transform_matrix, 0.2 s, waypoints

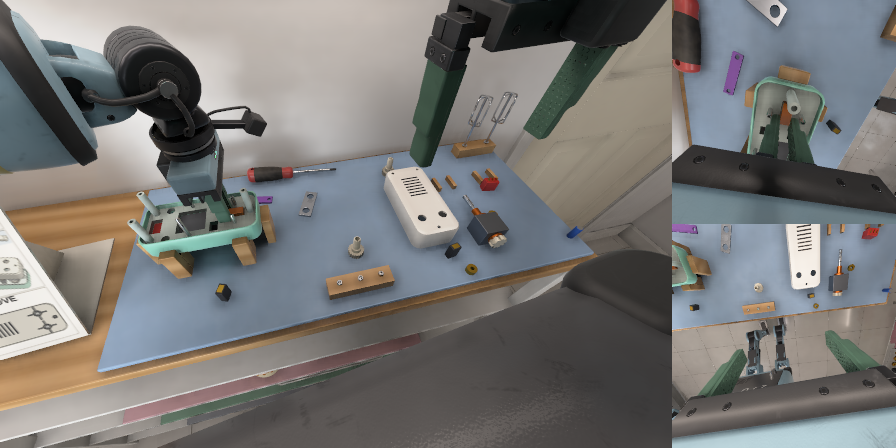R 327 -208 299, 0 0 -100, 0 -100 0, 110. L 512 57 103, 0 0 -100, -99 11 0, 13. Base. Head -19 52. Camera 185 -25 424, 58 -20 -79, -33 -94 0
right matrix: 1.000 -0.001 0.000 0.327 -0.001 -1.000 0.000 -0.208 0.000 0.000 -1.000 0.299; gripper: 0.110
left matrix: -0.106 -0.994 -0.001 0.512 -0.994 0.106 0.000 0.057 0.000 0.001 -1.000 0.103; gripper: 0.013
base: 0.000 0.000 0.000
head: -0.334 0.904

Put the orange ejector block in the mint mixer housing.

right matrix: 1.000 -0.001 0.000 0.328 -0.001 -1.000 0.000 -0.208 0.000 0.000 -1.000 0.298
left matrix: -0.096 -0.995 -0.002 0.512 -0.995 0.096 0.002 0.058 -0.002 0.002 -1.000 0.101; gripper: 0.028
